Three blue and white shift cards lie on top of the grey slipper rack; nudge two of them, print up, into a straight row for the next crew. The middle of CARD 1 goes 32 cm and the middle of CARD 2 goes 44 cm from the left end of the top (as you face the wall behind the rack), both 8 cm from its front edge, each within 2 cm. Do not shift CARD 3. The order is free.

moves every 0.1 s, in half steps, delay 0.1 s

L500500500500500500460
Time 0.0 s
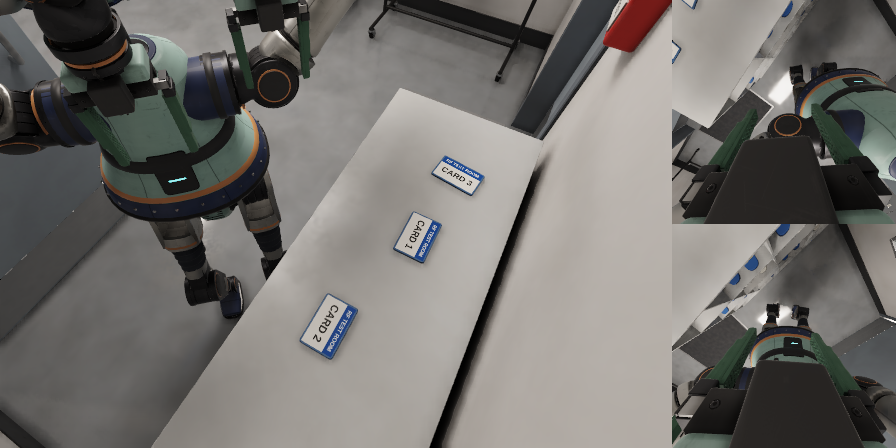C560 R441603334500600499404500473080e372561340 L478608377499600500404499472080e517576428

L504506488497500499460
L509514468496502500460
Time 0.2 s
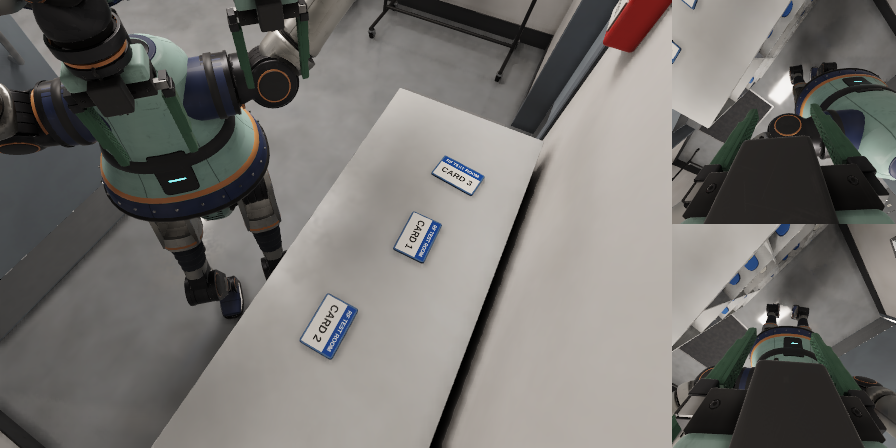C560 R441603334500600499404500473080e372561340 L478609375500600499404499472064e518576428

L515524446493504499460
L521532424490504498460
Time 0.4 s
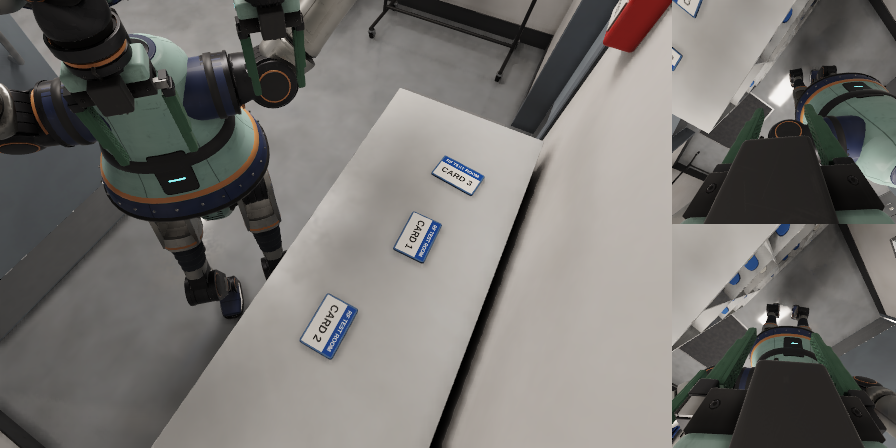C560 R441603334500600499404500473080e372561340 L479611371500600497404499473051e519576425

L522538413488504496460
L525542408488506496460
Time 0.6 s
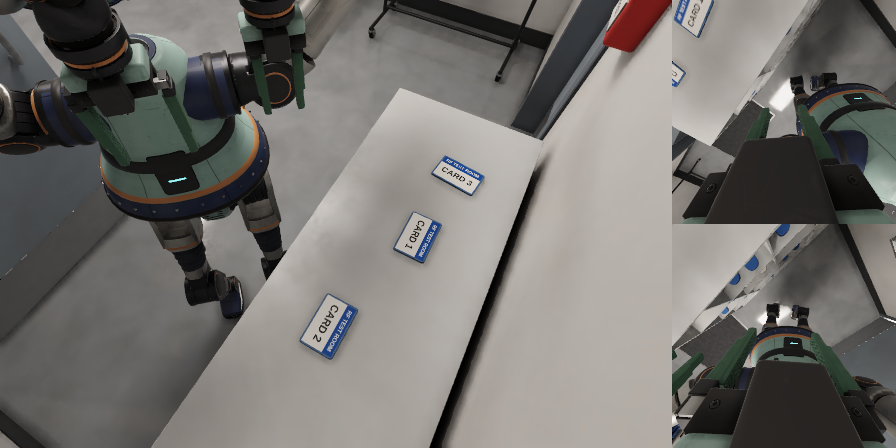C560 R441603334500600499404500473080e372561340 L481615361501600493403499475033e519575421

L527542407486506497500
L527544402486506497500
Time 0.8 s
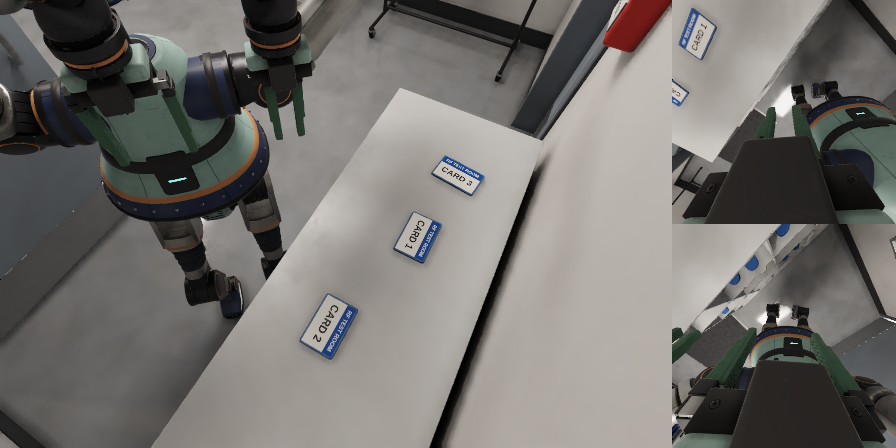C560 R441603334500600499404500473080e372561340 L484619351501599489403499477015e521575416

L525542403485506495500
L526540405485504495500
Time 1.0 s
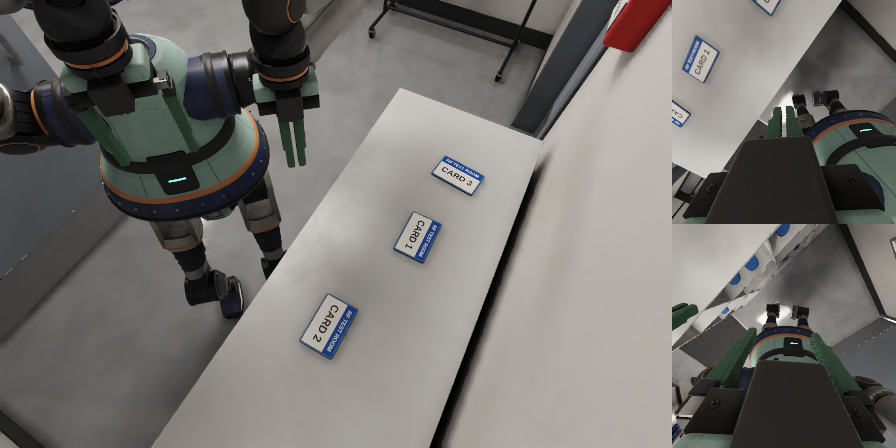C560 R441603334500600499404500473080e372561340 L486624341502599484402499479000e521574411

L526542405486504497500
L526542405486506497500
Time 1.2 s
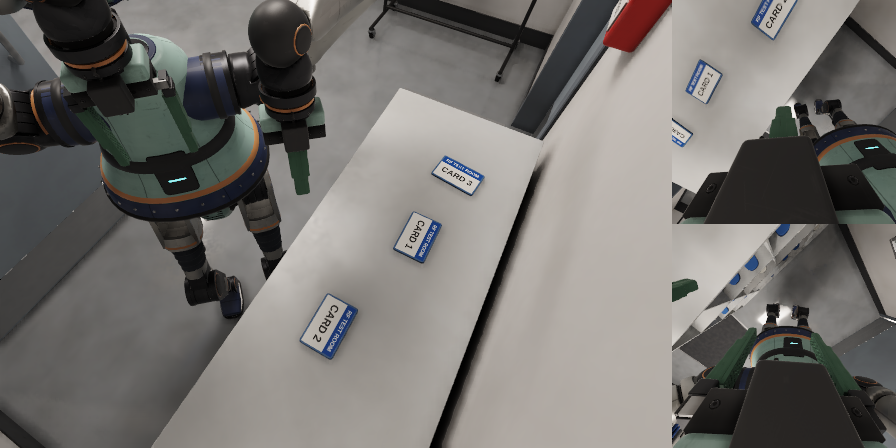C560 R441603334500600499404500473080e372561340 L489629331503598480402499481000e521574405

L526542405483506496500e511512443
L526542405483506496500e512518441
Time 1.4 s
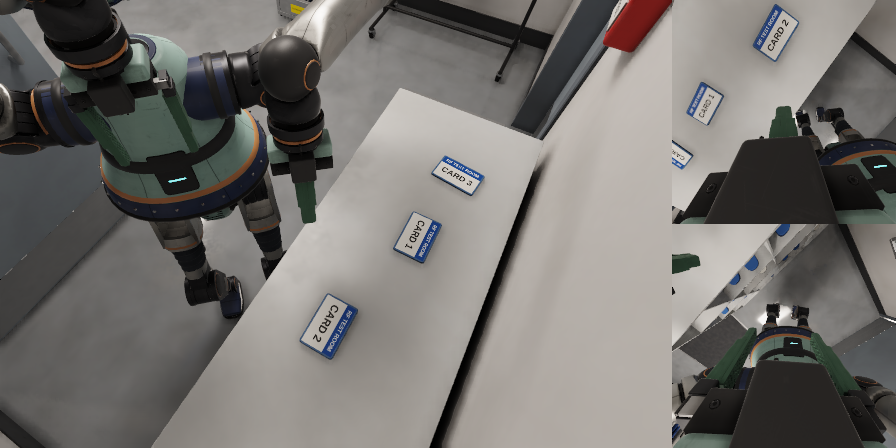C560 R441603334500600499404500473080e372561340 L492633321504597474401499483000e522575399

L525542403486506497500e515526437
L523542404486506497500e513528436
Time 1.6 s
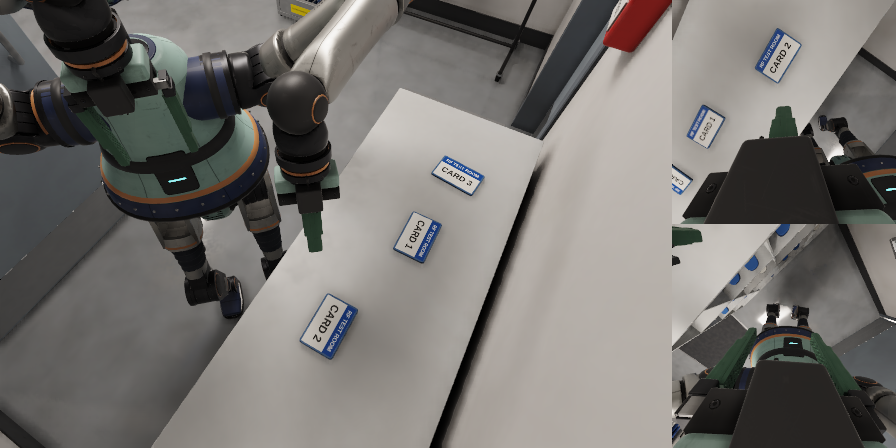C560 R441603334500600499404500473080e372561340 L494638310504595470401499485000e523577392

L522540407486504497500e513534438
L524538410486504497500e511534442
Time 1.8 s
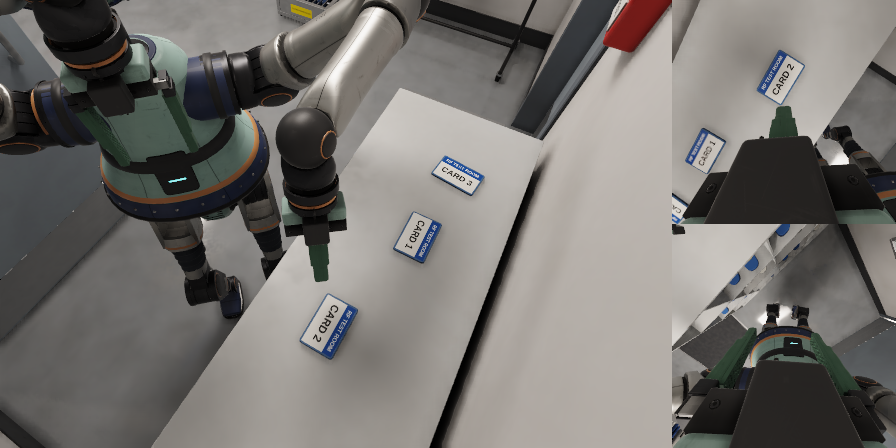C560 R441603334500600499404500473080e372561340 L496642300504594465401500487000e524581385

L522534422487504499500e504526453
L515526437488504498500e498516464
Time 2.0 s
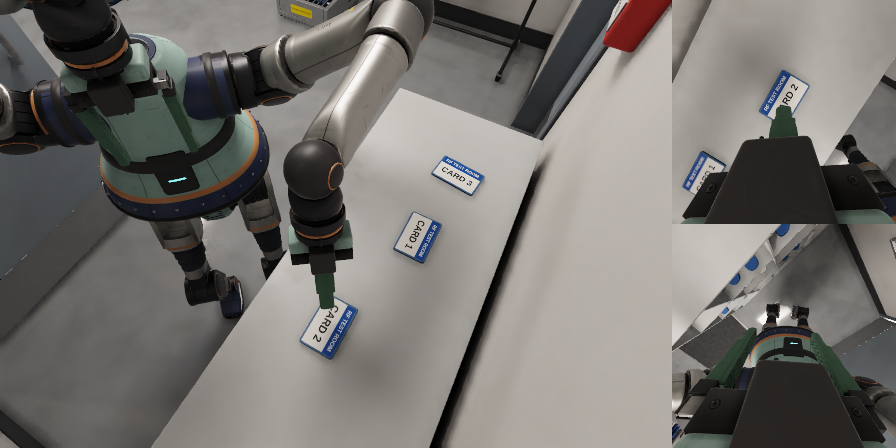C560 R441603334500600499404500473080e372561340 L499646292504592461401500489000e525584379

L508514462
hold
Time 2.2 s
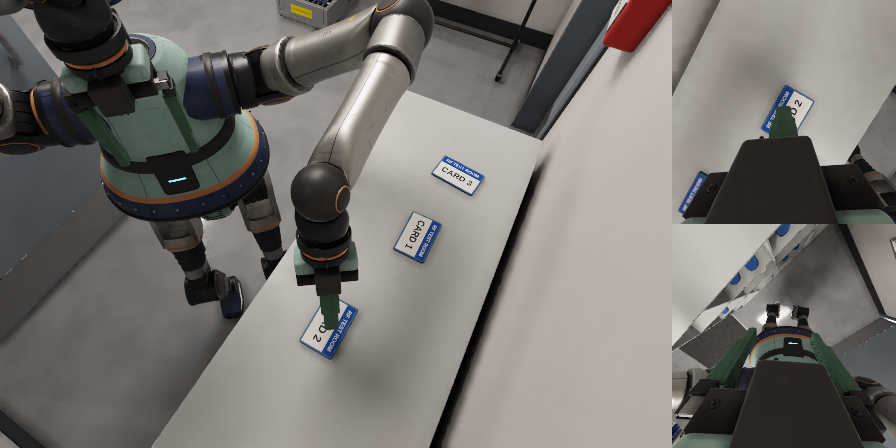C560 R441603334500600499404500473080e372561340 L500648287504591459401500490000e524585376

L501500497
hold
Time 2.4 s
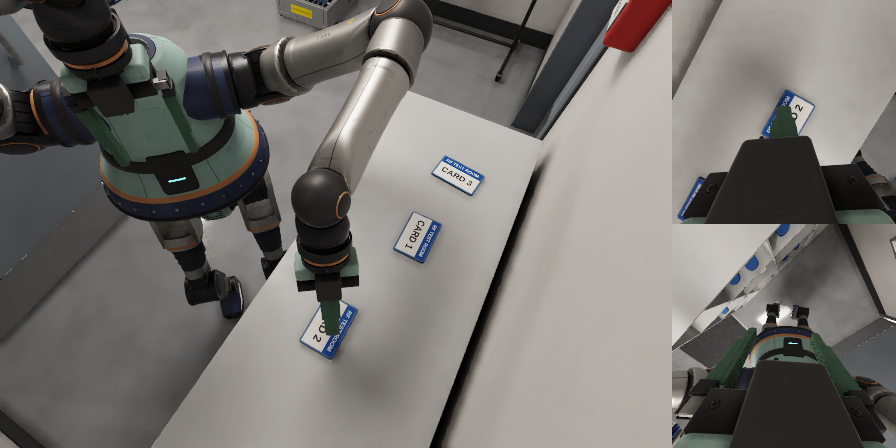C560 R441603334500600499404500473080e372561340 L500648287504591459401500490000e524585376

hold
L498510501
L495526504
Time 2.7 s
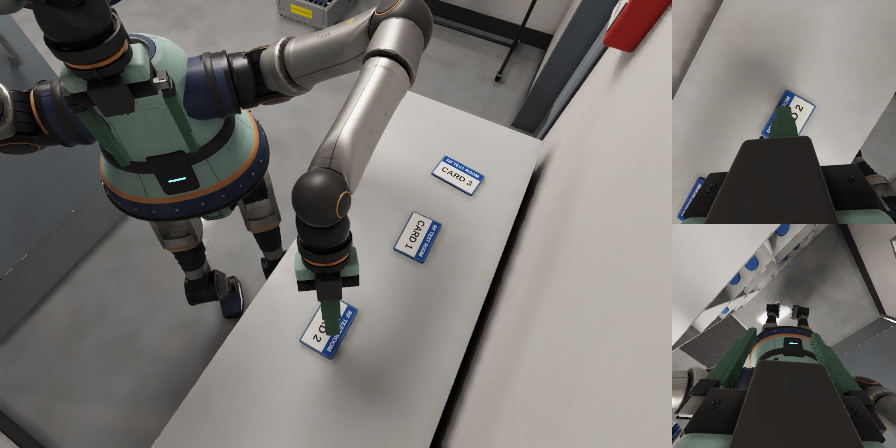C560 R441603334500600499404500473080e372561340 L500648287504591458401500489000e524585376

L493536505
L495534504
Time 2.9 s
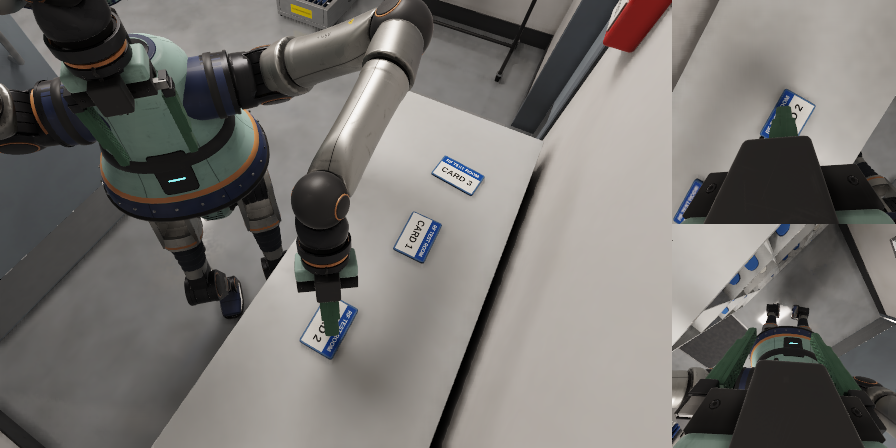C560 R441603334500600499404500473080e372561340 L499652287504591459401500489000e525585376

L497526503
L499522503500500500500
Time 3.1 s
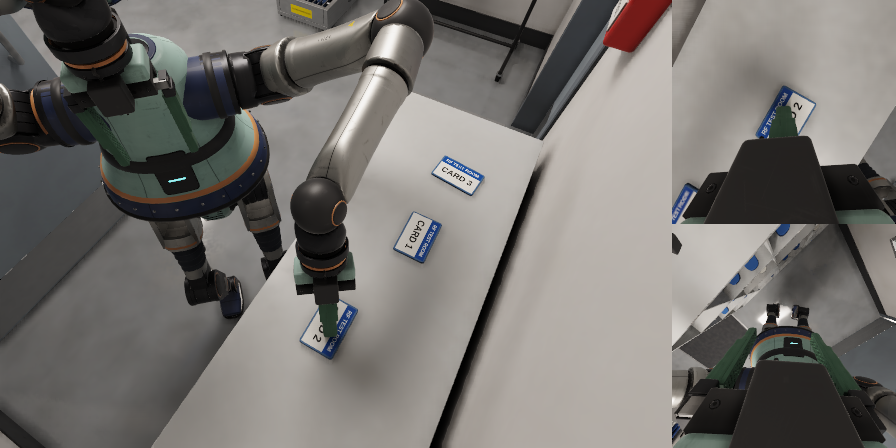C560 R441603334500600499404500473080e372561340 L499654287505590457401500489000e525586376

L499522509
L501520517
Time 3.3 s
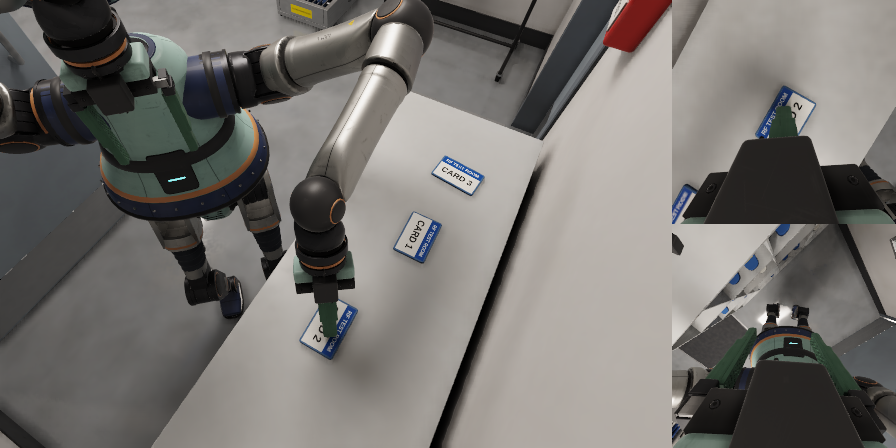C560 R441603335500600499404500473080e372561340 L499654287505590456401500489000e525585376

L504518535
L508518551
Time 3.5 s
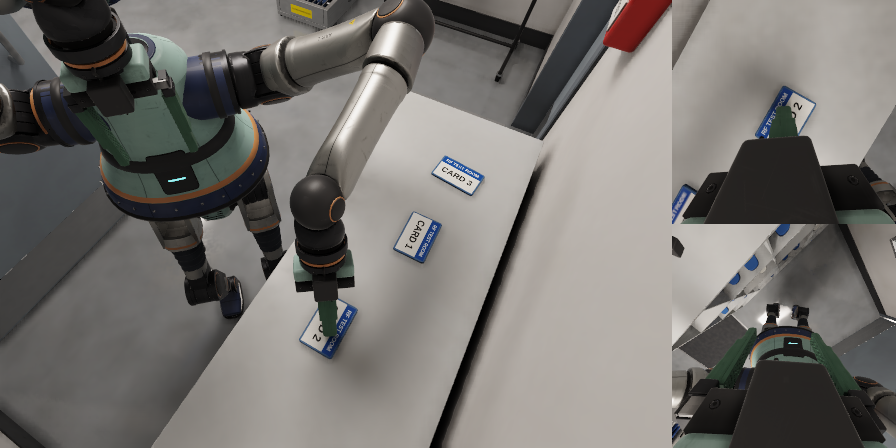C560 R441604334500600499404500473080e372561340 L499654289505589456401500490000e526585379

L511518563
L513518568
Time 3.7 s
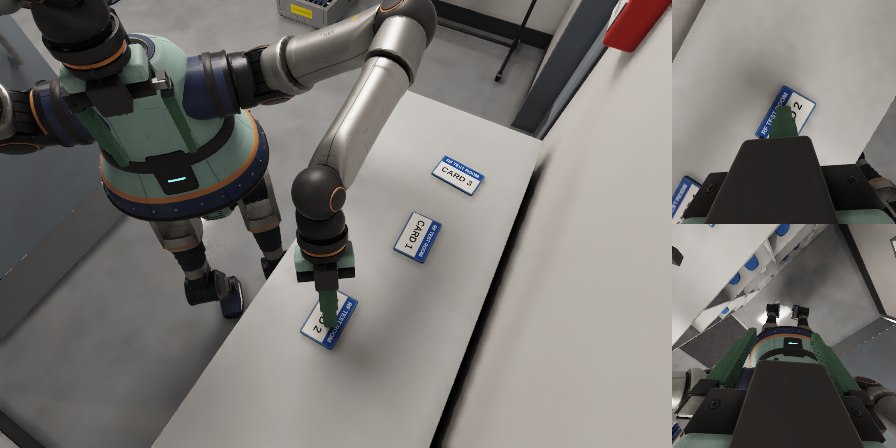C560 R441603334500600499404500473080e372561340 L499654294504589455401500490000e529586384

L512516571
L513514573
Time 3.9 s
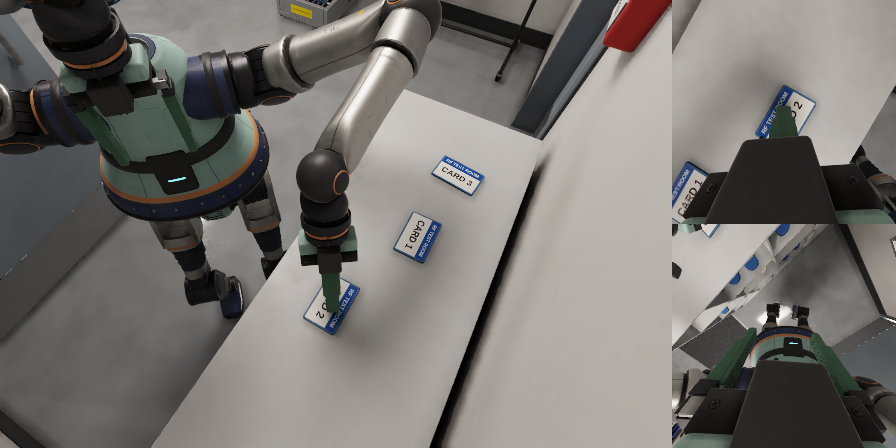C560 R441603334500600500404500473080e372561340 L500654300504589455401500490000e531588390

L513516573506498500500
L512516571
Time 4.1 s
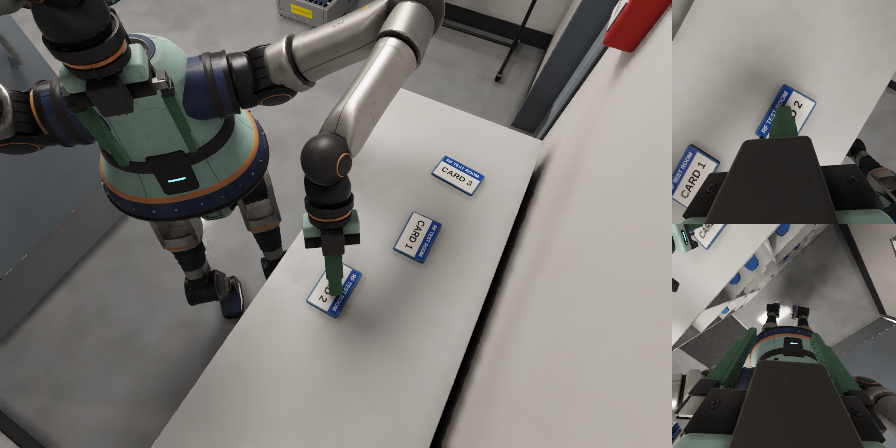C560 R441603334500600500404500473080e372561340 L501654307504589455401500490000e534590397

L510516567
L509514563
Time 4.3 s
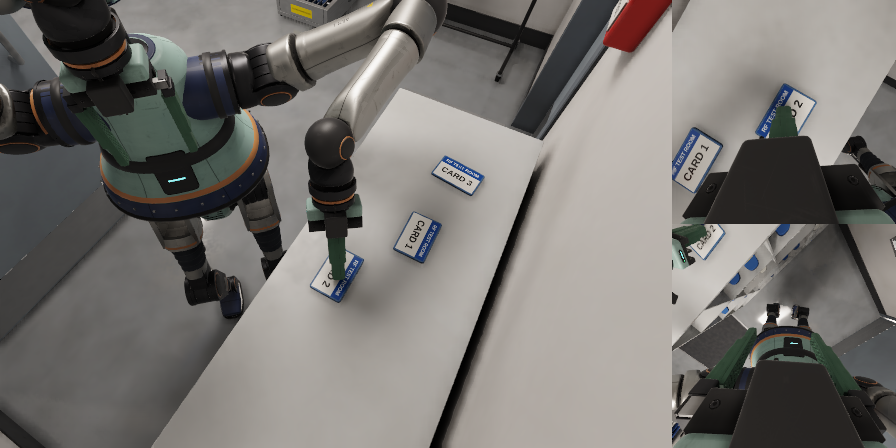C560 R441603334500600500404500473080e372561340 L502654314505589455401500490000e536594403

L509514553
L508514540
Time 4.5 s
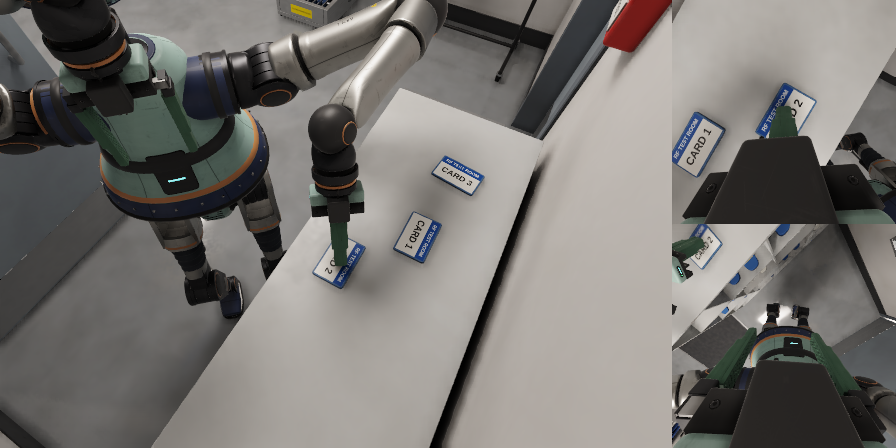C560 R441603334500600500404500473080e372561340 L503654320504589455401500490000e538599408

L504514526509498501500
hold
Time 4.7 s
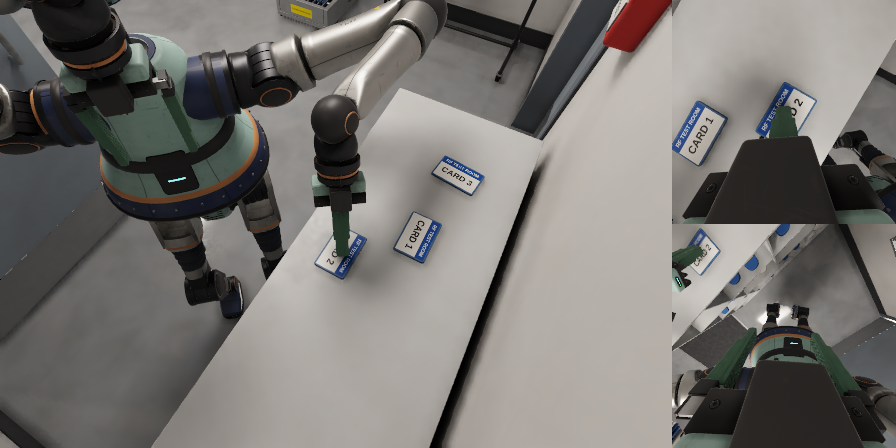C560 R441603334500600499404500473080e372561340 L503654323504589455401500489000e538600410

hold
L500498500500500500500
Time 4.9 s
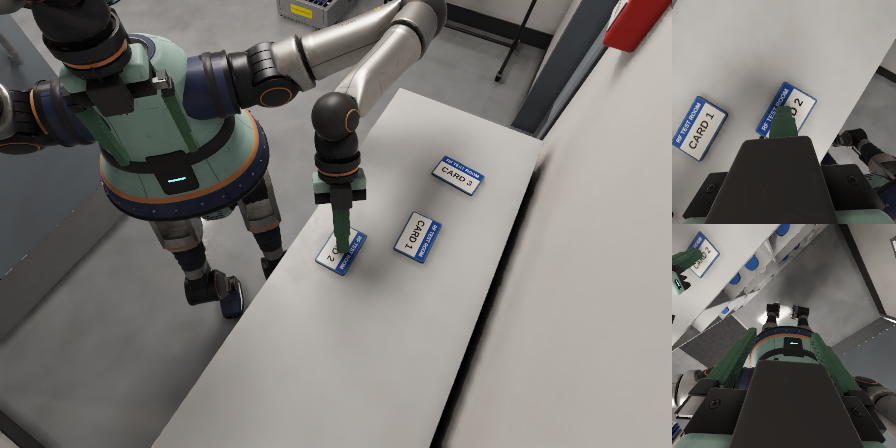C560 R441603334500600499404500473080e372561340 L503654323505590456401500489000e538600410

L502486504503500501500
L502476506504498500500
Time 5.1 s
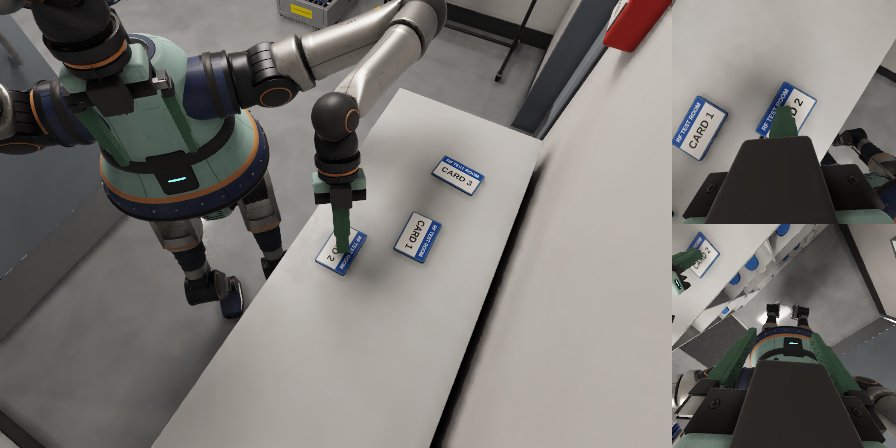C560 R441603334500600499404500473080e372561340 L503653323504589456401500489000e538600410

L502478506504492498500
L505482502500484500500
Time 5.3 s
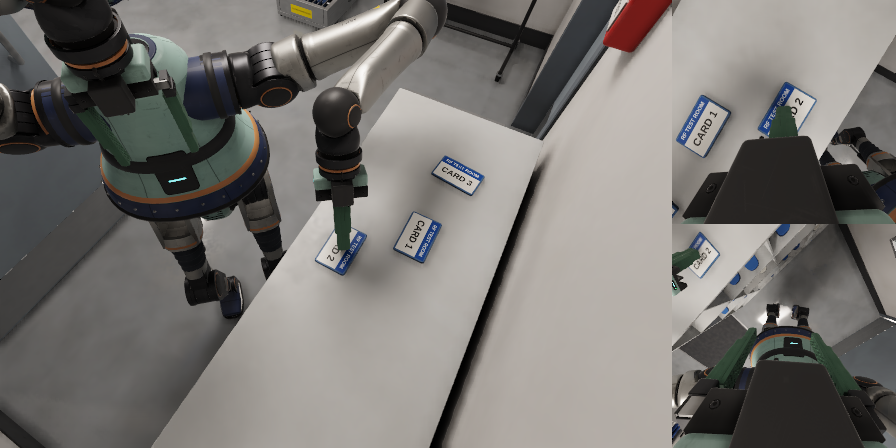C560 R441603334500600499404500473080e372561340 L504651324505590457401500488000e537598410

L514484503500476500500
L520486502500470500500
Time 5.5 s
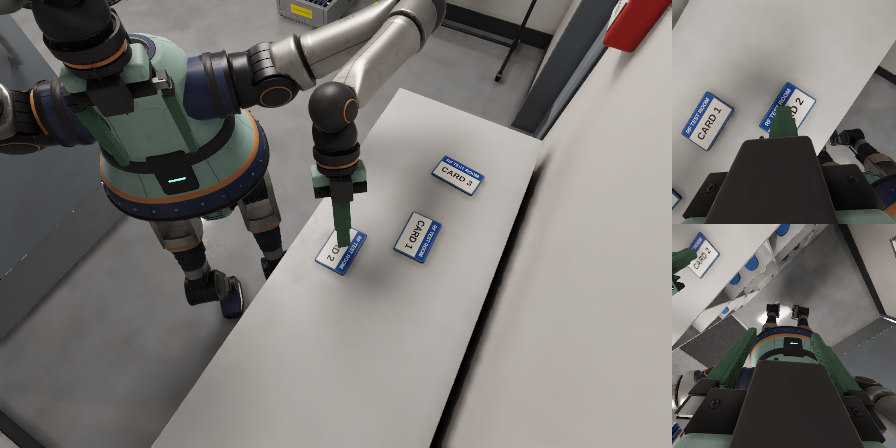C560 R441603334500600499404500473080e372561340 L505649324509590458402500478000e536596410

L523486503500466500500
L524486505500464500500
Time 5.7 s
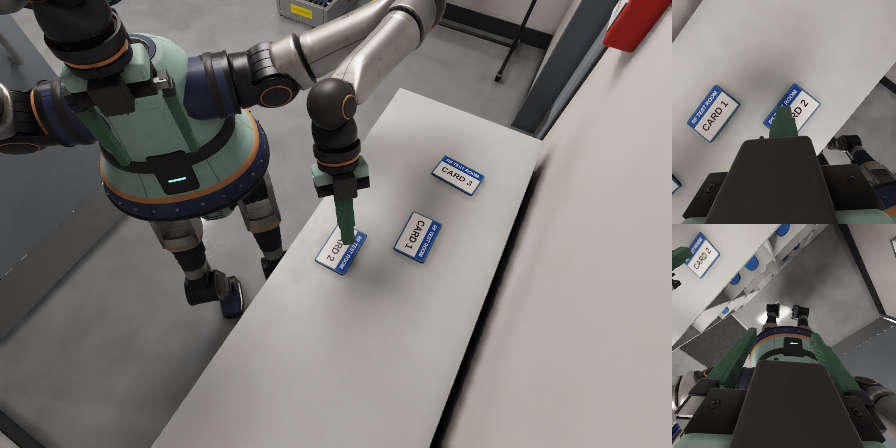C560 R441603334500600499404500473080e372561340 L507648325513590459405500469000e535594410

L526488506500464500500
L526492506500464500500
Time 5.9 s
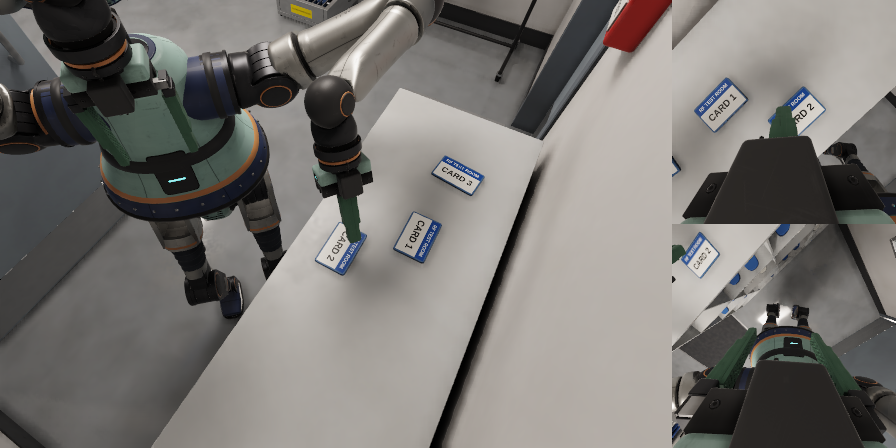C560 R441603334500600499404500473080e372561340 L510646325518591462410500457000e534591409

L526494506500464500500
L528494506500464500500
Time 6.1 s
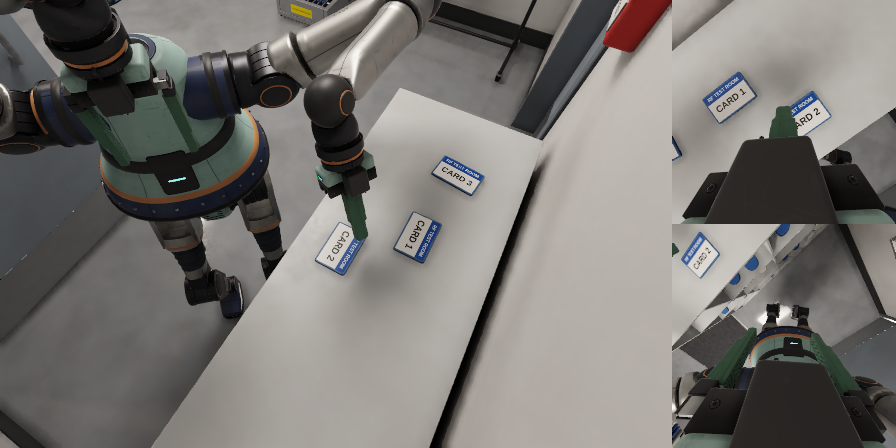C560 R441603334500600499404500473080e372561340 L513645326523591465417500445000e533589409

L528496506500464500500
L528498506500464500500
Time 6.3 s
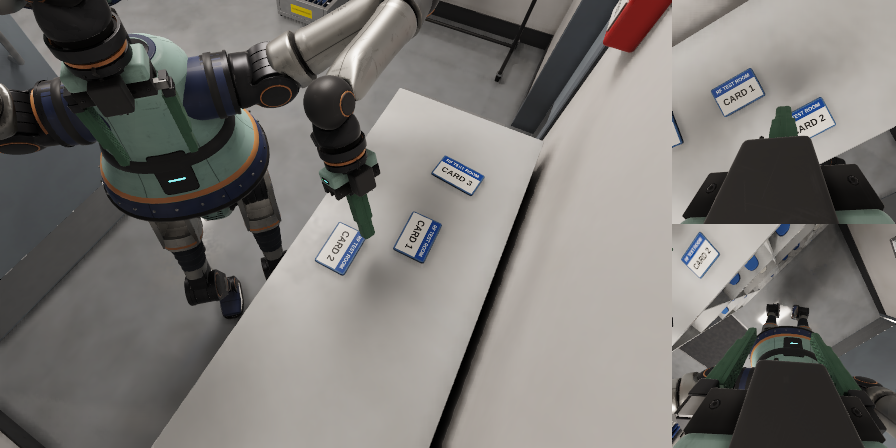C560 R441603334500600499404500473080e372561340 L516645326528591468425500434000e532587408

L526498506500464500500
L526498506500464500500e495492489
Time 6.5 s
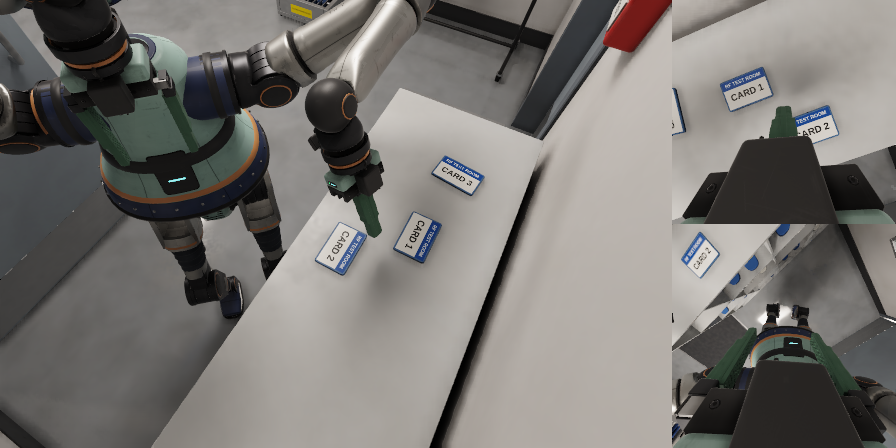C560 R441603334500600499404500473080e372561340 L519645327531591473435500424000e531585407

L526500506500466500500e497494488
L528500506500466500500
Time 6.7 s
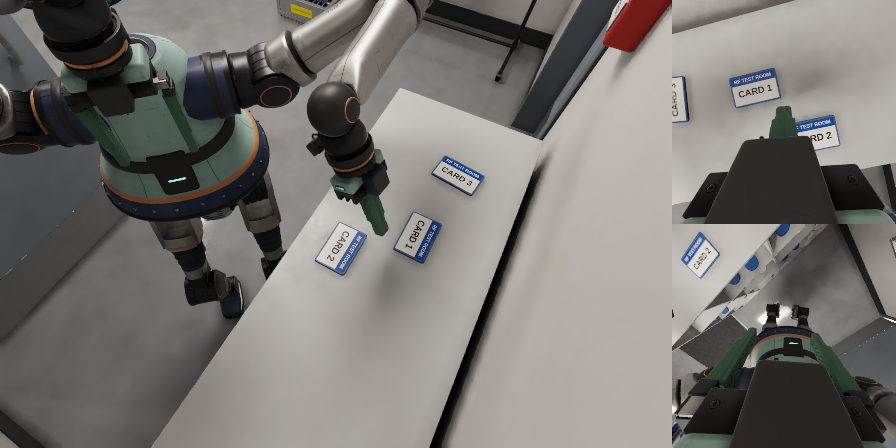C560 R441603334500600499404500473080e372561340 L522644328535591477445500416000e530585405

L529500507500464500500
L526502506500464500500
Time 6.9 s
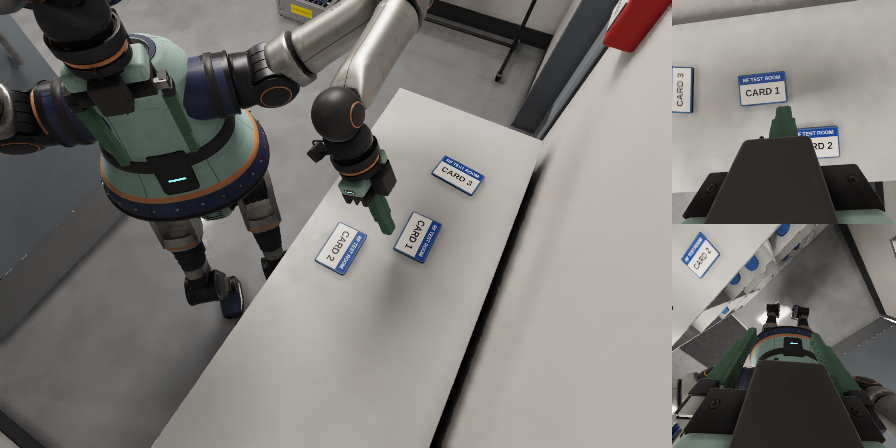C560 R441603334500600499404500473080e372561340 L525644328537591482457500410000e529583404

L525502507500464500500
L526502506500466500500
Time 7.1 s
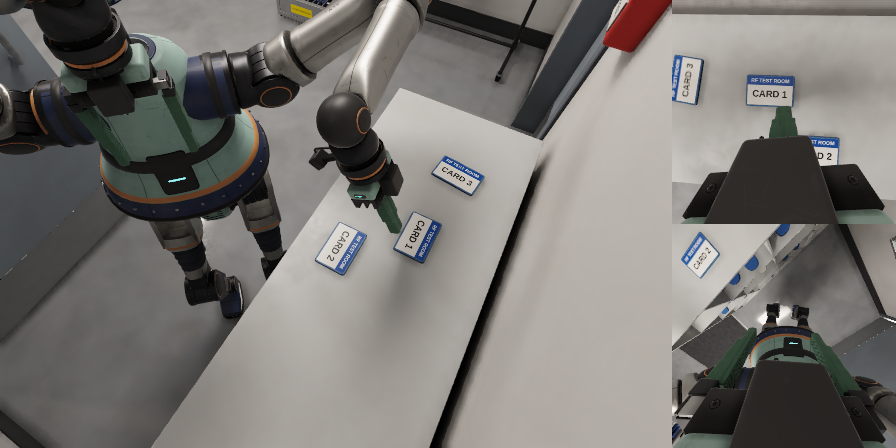C560 R441603334500600499404500473080e372561340 L528645329539591488470500405000e528582402

L527504508500464500500
L526504506500464500500
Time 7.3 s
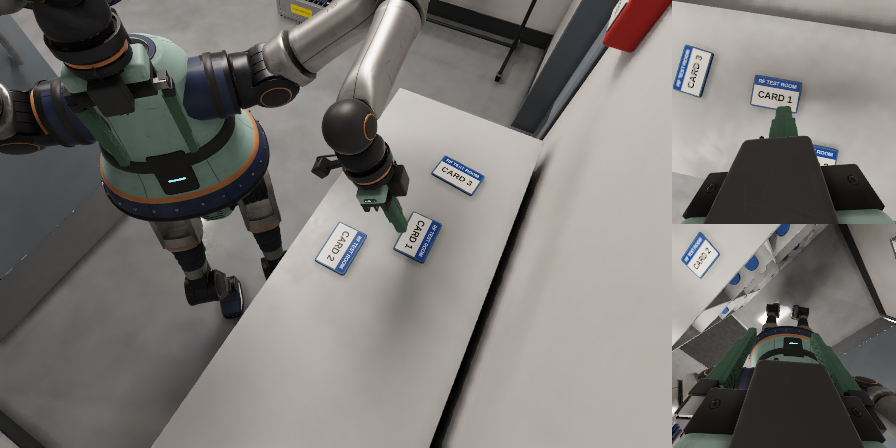C560 R441603334500600499404500473080e372561340 L531645330540591493483500402000e528581400

L526504506498464501500
L525504507500466500500
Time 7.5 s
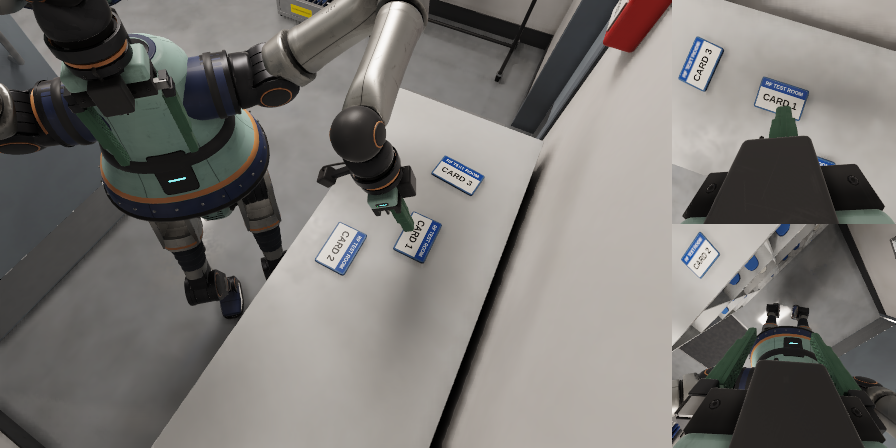C560 R441603334500600499404500473080e372561340 L534645330541591499497500400000e527580398

L525504507500466500500
L524504505500468500500
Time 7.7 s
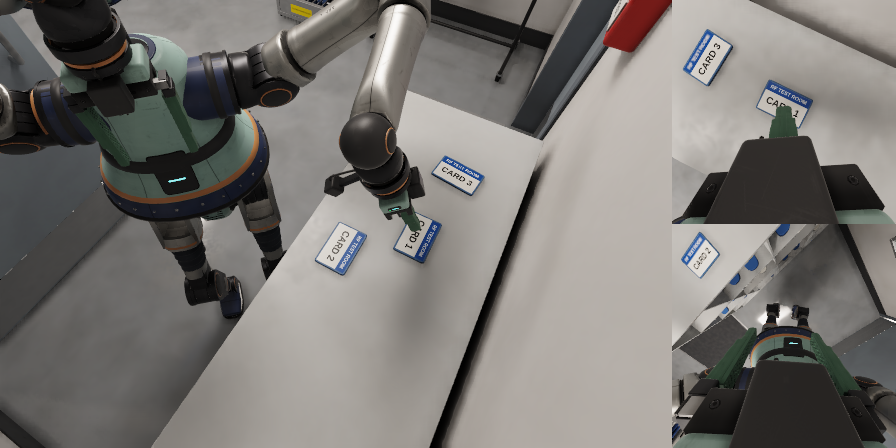C560 R441603334500600499404500473080e372561340 L536646331540591504510500400000e526580396

L519504505500474500500
L514504503500480500500
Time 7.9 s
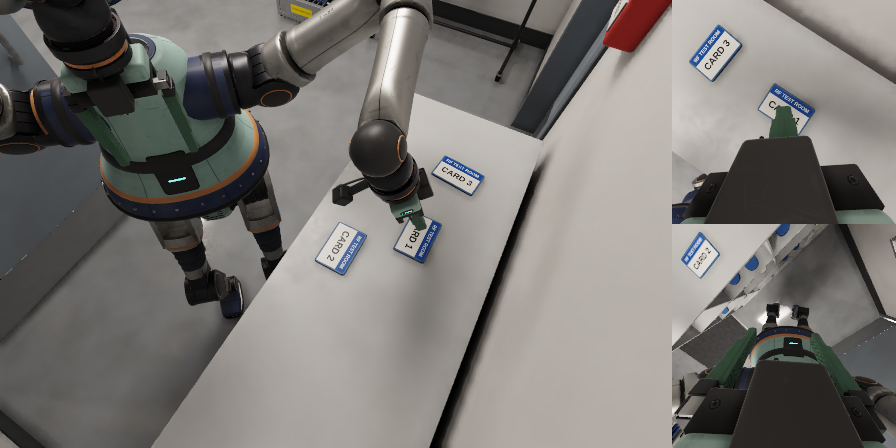C560 R441603334500600499404500473080e372561340 L539646332539592509521501402000e526579395

hold
hold
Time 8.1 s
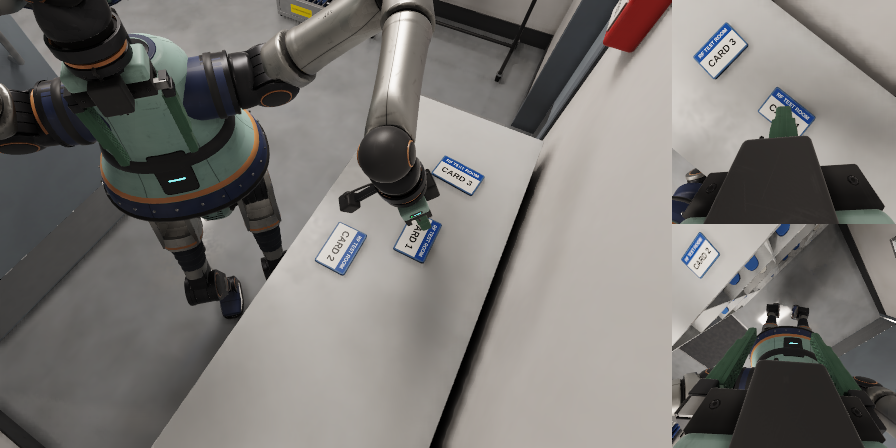C560 R441603334500600499404500473080e372561340 L540647332538592512528501404000e526579394

L500500500499500498500
hold
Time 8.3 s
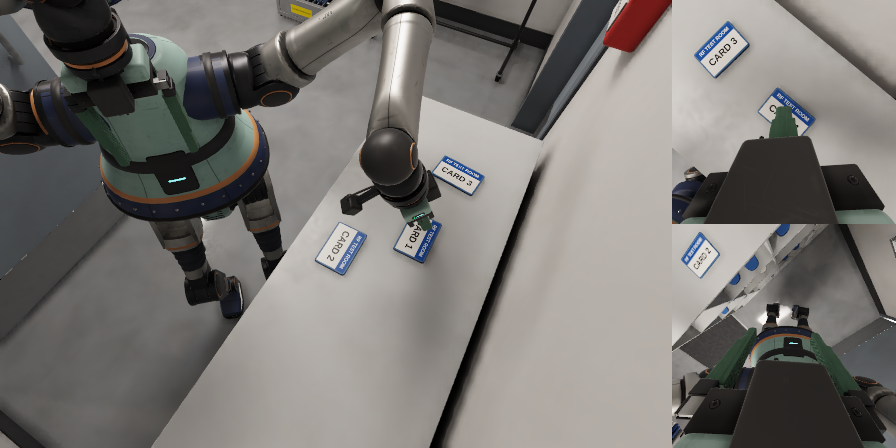C560 R441603334500600499404500473080e372561340 L540647332539592512528501404000e526579394

hold
L500502500
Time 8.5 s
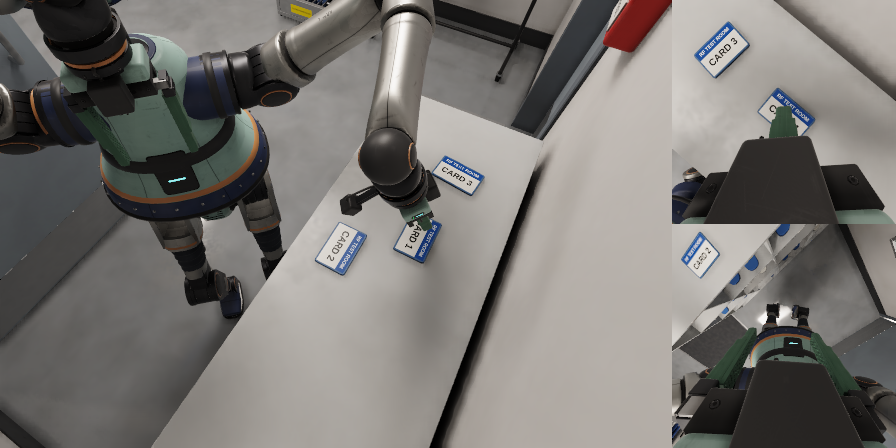C560 R441603334500600499404500473080e372561340 L540647332539591512528500404000e526579394

L503520497
L506538493
